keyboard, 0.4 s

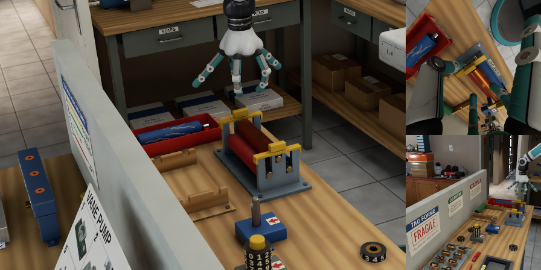R 48 652 1568, 0 100 0, 35 0 -94, 72, tips 0 -44 146, 113 -37 129, 26 35 147, -26 35 146, -113 -36 130. Base. Camera 844, -4 45 89, 100 8 0

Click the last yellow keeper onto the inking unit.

> d47 r38 w17 z28 thumb 0 -10 0 middle 5 7 0 ring -5 7 0
